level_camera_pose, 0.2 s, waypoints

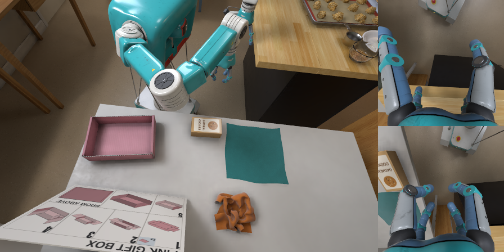R 158 569 542, 0 100 1, 83 0 56, 43, tips 0 -28 123, 28 0 124, 0 28 123, -28 0 123. L 274 569 808, 1 100 1, -70 0 72, 126, tips 0 72 123, 96 0 109, 0 -73 123, -92 0 112. Base. Camera 1488, 4 88 47, 100 -5 0
R540642386500600501583500556043t500500500i500500500m500500500r500500500 L569642452501600501430500572126t500500500i500500500m500500500r500500500 B500500500

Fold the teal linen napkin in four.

R539642386500600501583500556042 L568642452501600501430500572126r496500496 B505500500
